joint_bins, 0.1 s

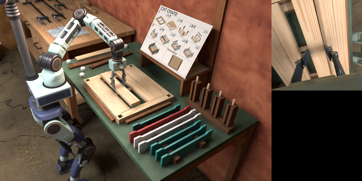R joints 149 -59 92 118 63 75 6, 382 -207 96, 0 0 -100, -100 -1 0, 63. Torso joints 364. Base. Camera -249 -1382 1001, 44 68 -58, 84 -54 0

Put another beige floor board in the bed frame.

128 128 129 128 129 127 128 98 128 128 128 128
